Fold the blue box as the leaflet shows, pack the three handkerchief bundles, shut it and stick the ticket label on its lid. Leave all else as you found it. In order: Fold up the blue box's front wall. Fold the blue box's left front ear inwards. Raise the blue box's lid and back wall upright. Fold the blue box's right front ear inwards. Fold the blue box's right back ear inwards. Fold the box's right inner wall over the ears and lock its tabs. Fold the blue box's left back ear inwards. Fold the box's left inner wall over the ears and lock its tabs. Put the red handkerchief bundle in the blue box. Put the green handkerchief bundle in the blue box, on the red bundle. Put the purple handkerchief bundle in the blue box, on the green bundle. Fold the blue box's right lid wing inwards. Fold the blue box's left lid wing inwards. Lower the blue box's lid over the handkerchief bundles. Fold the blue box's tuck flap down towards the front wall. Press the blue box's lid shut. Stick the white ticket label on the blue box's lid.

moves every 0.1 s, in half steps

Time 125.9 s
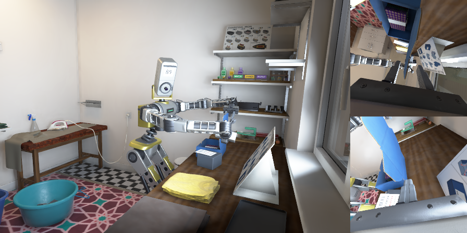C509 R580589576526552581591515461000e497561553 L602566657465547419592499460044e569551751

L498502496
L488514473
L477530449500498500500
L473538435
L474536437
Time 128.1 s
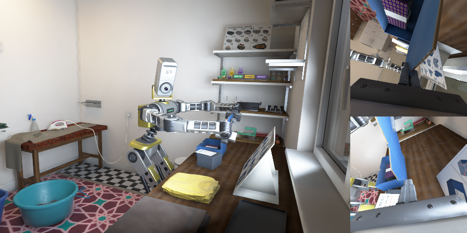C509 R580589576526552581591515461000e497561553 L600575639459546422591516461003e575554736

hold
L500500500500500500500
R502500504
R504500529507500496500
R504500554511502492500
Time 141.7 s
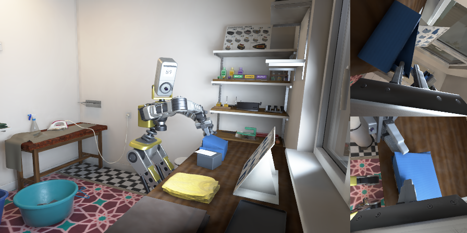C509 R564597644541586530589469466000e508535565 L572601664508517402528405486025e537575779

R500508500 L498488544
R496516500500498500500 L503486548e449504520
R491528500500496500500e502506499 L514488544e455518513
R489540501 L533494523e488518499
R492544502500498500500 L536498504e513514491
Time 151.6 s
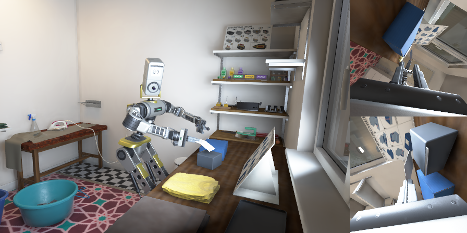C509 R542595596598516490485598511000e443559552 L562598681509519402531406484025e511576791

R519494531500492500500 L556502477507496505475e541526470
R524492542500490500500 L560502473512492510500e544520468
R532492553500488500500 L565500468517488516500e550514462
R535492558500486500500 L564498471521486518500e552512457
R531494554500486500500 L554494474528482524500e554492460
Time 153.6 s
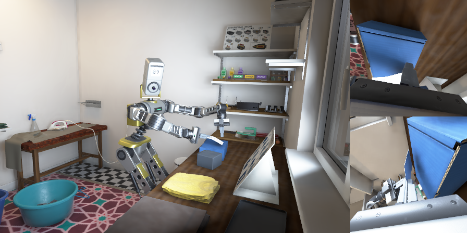C509 R564598632597516519482598506000e476561565 L589600645501594467594488468000e555567724

R496526500 L491504466
R494526501 L484508439
R494526501 L478514419
R494526501 L477522426
R495524503 L481528447
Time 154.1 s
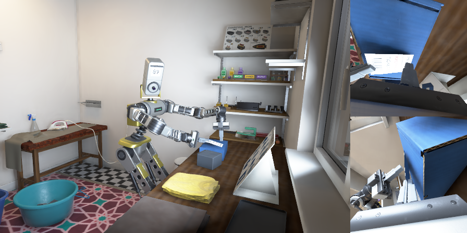C509 R562606632597516518482598506000e475567565 L584604628501595467594488467000e553567710

R497516504 L489528470
R498508501 L495528487
R500502500 L500524496
L502518499
L502514499
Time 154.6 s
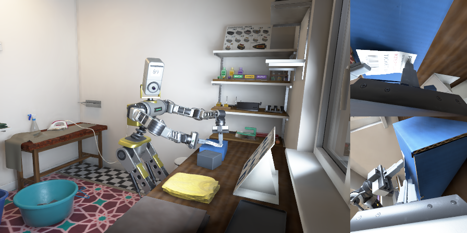C509 R562607632597516518482598506000e475569565 L583609625501594467594487467000e552569707

hold
hold
R500496500501500502514
R497490499e501486497
R487488498500500500500e495488494
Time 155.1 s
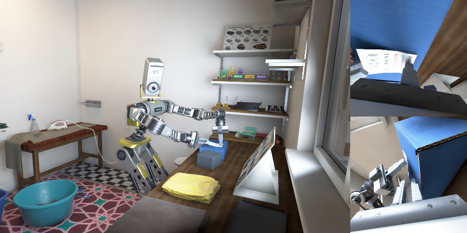C509 R561606632597517518482598507014e475567565 L583609625501594467594487467000e552569707

R474492493e485492490
R453494488
R439500487501500502500
R451514492504500512500
R470526500507498521500
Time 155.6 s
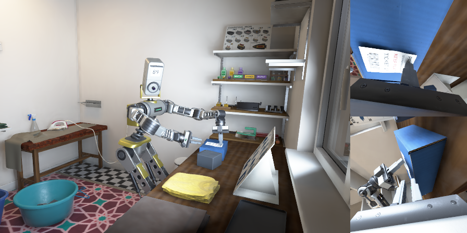C509 R548606630596522519476597508014e468566560 L583609625501594467594487468000e552569707

R489538506513498534500
R501546506514500540486e520468508 L498512501
R509534504509500527500 L490512503
R512518498 L480512508
R507508496 L462512513
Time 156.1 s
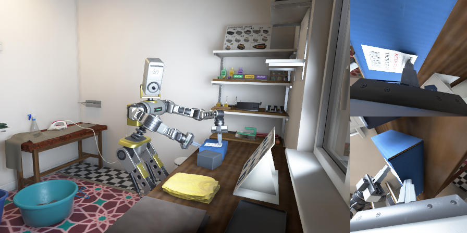C509 R549614631589540522456588516000e470562561 L581609626502594467594486468000e552570709

L452512516
L448512518502502504500
L448512518
L447512519
L447512519
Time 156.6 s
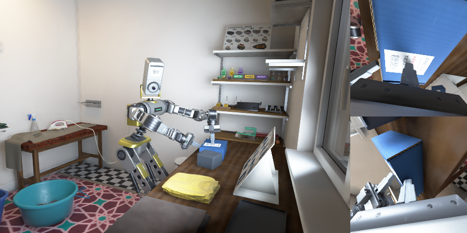C509 R549615631589540522456588516000e470562561 L569609630502594466594486468000e553573717

L450512517
R504502500 L457512513
L469512510
L480512506
hold
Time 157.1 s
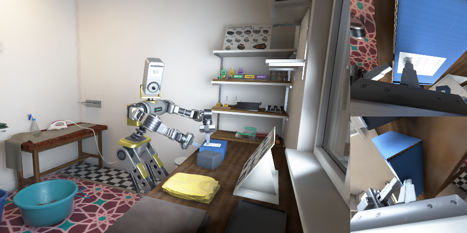C509 R549615631589540521456588516000e470562561 L562610632502594466594486468000e553575721

hold
hold
L493486504
R502500499 L495460507
R487494498 L509438522
R470486495 L520436546
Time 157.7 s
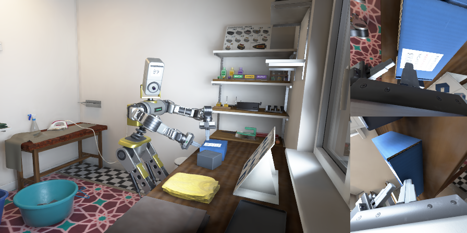C509 R548614631589540522456588516000e469562560 L562602635501594467594488467000e554571722

R457480491 L530442575
R450478483500500500540 L540448597500500500540
R449480472500500500540 L545458607500500500540
R454482463500500500540 L546466609501500502540
R464488467500500500526 L542474598501500502523
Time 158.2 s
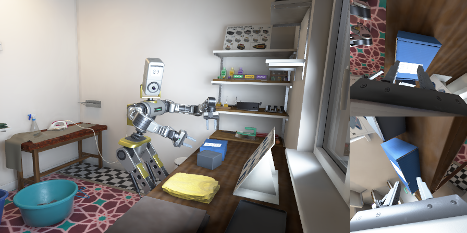C509 R535609624589541521456588516043e454559554 L573589661501594467594488467046e553565742

R476494476e460486489 L536480581
R487498489e482490496 L520490546
Re495496498 L506498515
hold
hold
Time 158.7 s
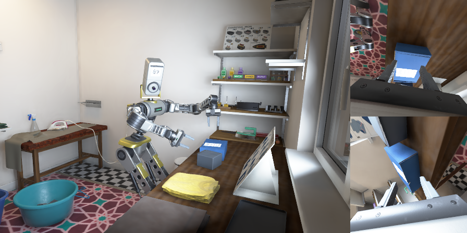C509 R532608621589540521456588516060e448557553 L578586672501594467594488467060e551564750

hold
hold
hold
L501500497
hold
hold
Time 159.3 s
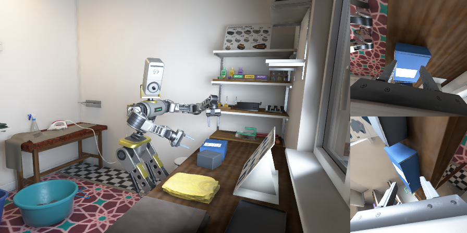C509 R532608621589540521456588516060e448557553 L578586672501594467594488467060e551564750

hold
hold
hold
hold
hold
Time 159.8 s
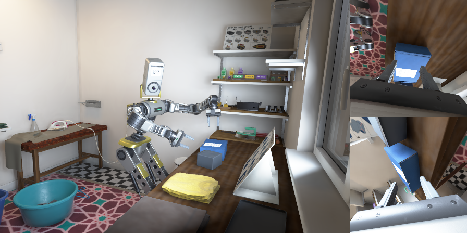C509 R532608621589540521456588516060e449557553 L578586672501594467594488467060e551564750

hold
hold
hold
hold
hold
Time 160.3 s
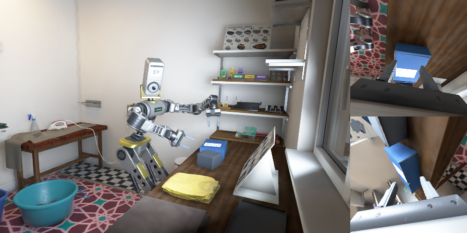C509 R532608621589540521456588516060e449557553 L578586672501594467594488467060e551564750

done
